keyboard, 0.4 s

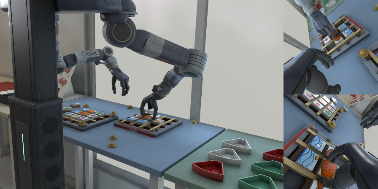R 48 444 1413, -1 100 0, -80 -1 59, 41, tips 15 19 125, 24 74 125, 7 74 125, -10 42 56, -22 42 51. L -117 367 1602, 0 100 0, -80 0 60, 49, tips 16 -14 124, 24 -79 125, 7 -79 126, -10 -40 66, -22 -39 60. Base. Camera 491, 1 23 97, 100 -2 0

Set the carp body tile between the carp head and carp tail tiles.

R> r12 z6 thumb -1 -13 2 index 1 8 1 middle 0 8 2 ring 0 -1 0 L> a37 f4 s8 e4 x1
